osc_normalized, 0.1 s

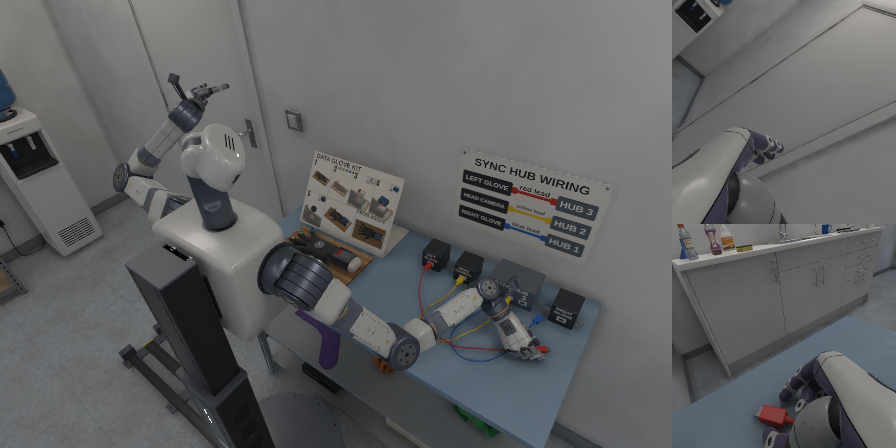R 506 -651 13, 38 -57 -73, -82 -58 3, 19, tips 17 23 124, 15 71 125, 6 44 74, -10 41 66, -21 39 59. L 443 463 615, 100 1 3, 0 -98 18, 96, tips 15 12 123, 21 -106 124, 4 -106 125, -13 -107 122, -28 -104 102. Base. Camera -348 -709 1068, 59 53 -62, 61 -79 -9

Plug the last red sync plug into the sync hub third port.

[0.000, 0.000, 0.012, 0.000, 0.000, 0.000, 0.72, 0.000, 0.000, 0.000, 0.000, 0.000, 0.000, 0.000, 0.000, 0.000, 0.000, 0.000, 0.000, 0.000, 0.000, 0.000, 0.000, 0.000, 0.000, 0.000, 0.000, 0.000, -1.00, 0.000, 0.000, 0.000, 0.000, 0.000, 0.000, 0.000, 0.000, 0.000, 0.000, 0.000, 0.000, 0.000, 0.000, 0.000, 0.000, 0.000, 0.000]
